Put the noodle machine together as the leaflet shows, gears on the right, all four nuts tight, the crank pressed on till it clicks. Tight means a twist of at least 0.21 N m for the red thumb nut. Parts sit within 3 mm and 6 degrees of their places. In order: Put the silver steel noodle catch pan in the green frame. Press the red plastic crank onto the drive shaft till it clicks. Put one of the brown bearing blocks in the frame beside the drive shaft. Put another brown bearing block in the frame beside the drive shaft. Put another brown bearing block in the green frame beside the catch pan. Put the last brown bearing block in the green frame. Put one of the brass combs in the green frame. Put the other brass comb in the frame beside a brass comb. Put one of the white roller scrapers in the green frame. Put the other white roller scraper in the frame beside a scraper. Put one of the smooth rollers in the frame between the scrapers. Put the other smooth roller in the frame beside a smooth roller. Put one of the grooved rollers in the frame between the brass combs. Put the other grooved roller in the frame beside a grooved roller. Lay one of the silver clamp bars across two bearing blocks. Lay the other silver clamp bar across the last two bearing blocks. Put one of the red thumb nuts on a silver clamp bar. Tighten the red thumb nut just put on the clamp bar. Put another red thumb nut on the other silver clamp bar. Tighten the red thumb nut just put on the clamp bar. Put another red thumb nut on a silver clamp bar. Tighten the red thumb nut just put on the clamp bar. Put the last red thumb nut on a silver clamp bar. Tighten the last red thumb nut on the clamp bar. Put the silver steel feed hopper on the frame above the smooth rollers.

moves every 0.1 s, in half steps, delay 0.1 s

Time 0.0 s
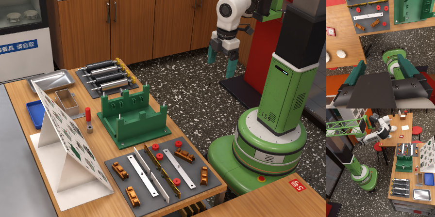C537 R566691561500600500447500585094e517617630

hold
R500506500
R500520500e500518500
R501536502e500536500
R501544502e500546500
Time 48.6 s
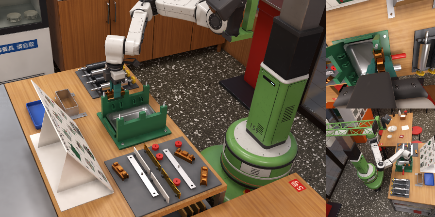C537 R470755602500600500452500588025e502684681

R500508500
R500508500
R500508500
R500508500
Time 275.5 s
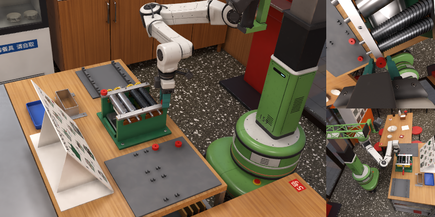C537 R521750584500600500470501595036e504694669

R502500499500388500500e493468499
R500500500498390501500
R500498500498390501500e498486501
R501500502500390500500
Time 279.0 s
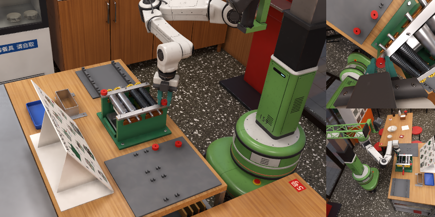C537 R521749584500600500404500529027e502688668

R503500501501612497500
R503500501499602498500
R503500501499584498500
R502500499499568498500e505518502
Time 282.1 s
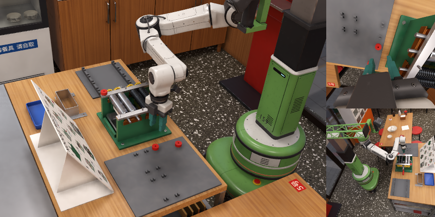C537 R514758554501600500420501560037e501696639

R500540491
R499526498
R498516501
R501510502
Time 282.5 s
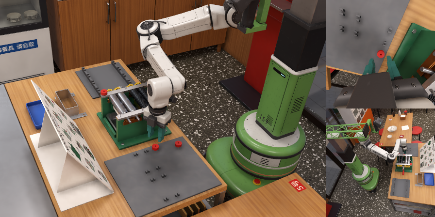C537 R513767551501600499415501552037e502700636

hold
R500500500
hold
hold
R501514502500500500506
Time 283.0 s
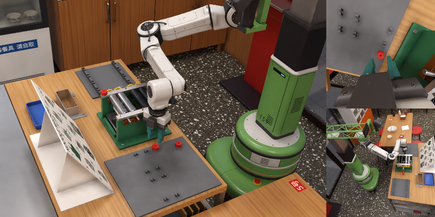C537 R513768551500600499415501552037e503700636

R501532502503498501500
R501546502
R500548500
R500540500e507516496
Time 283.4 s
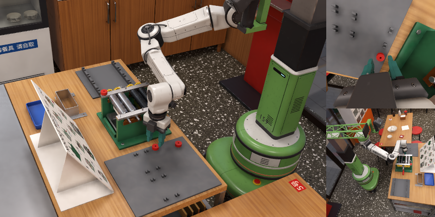C537 R513774551500600500414500552043e504703636

R500528500
R503516501
hold
hold
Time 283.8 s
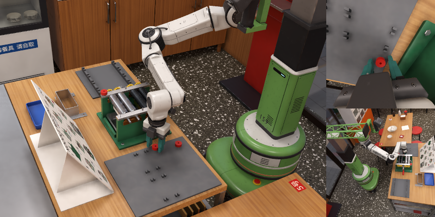C537 R514781551500600500414500552043e505706635

hold
R500498500500500500460
R500498500500500500460
R500498500500500500460
R500500500500500500462
hold
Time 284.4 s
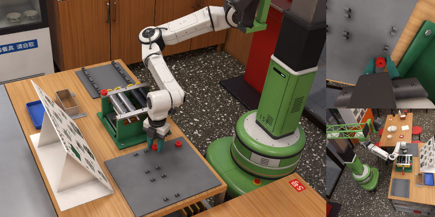C537 R514781551500600500414500552030e505706635

R500500500
R500490500
R500470500
R498444501500494500500
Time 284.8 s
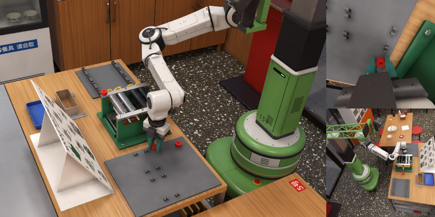C537 R514780551500600500414500552027e505706635

R494418501500482500500e481448507
R482410505500460500500e479434506
R472418507500434500500e480432510
R467434510500416500500e484438513
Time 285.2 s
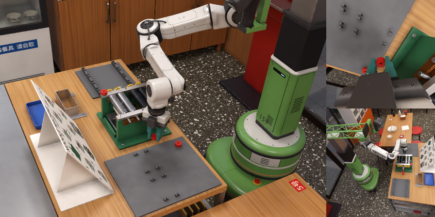C537 R512765552500600500408500539026e502697636

R464446509500410500500e488448513
R466452508500410500500e492456511
R464458509500410500500e493454508
R464462509500410500500
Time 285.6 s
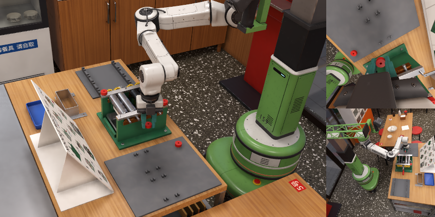C537 R505753554500600500403500477026e499685639

R464464509500410500500
R464466509501408502500
R463468510501408502500e498472510
R464470509500410500500e498468510
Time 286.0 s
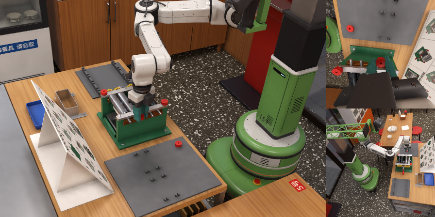C537 R497746556500600500437500422026e498678641

R464470509500410500500
R465474511500408500500
R464474509500408500500
R464478509500410500500e497484508
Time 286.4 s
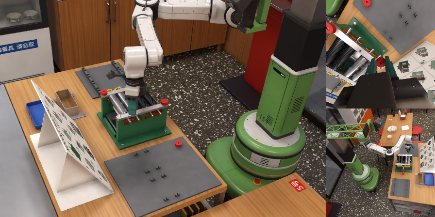C537 R489739558500600500499500400026e498673643

R464482509498410501500e499486503
R464492509499408503500e500492504
R464506509501410502500e500504504
R472520507500428500500e500512500
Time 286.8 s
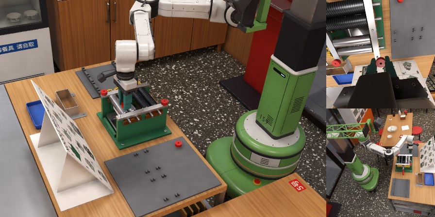C537 R483736559500600499553499415026e498671644

R484526504500456500500
R494528501500480500500
R498520501
R501512502500498500500
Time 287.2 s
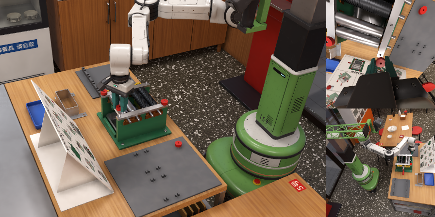C537 R478740561500600500584500446026e498674644

hold
hold
R500498500
hold
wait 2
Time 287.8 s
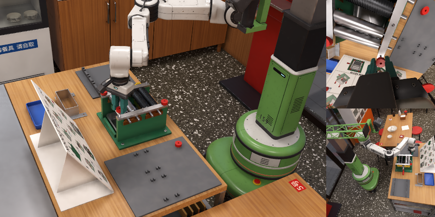C537 R478743561500600500585500448026e498675644

R500500500
R501504502
R501508502
R500510500
R500510500
R500510500
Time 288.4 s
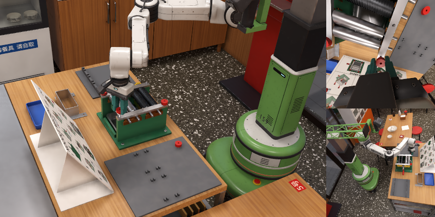C537 R478744561500600500585500448026e498676644

R500508500
R500510500
R500510500
R501512502
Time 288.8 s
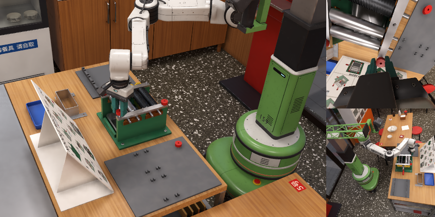C537 R478746561500600500585500448026e498677644

R500512500
R500506500
hold
hold
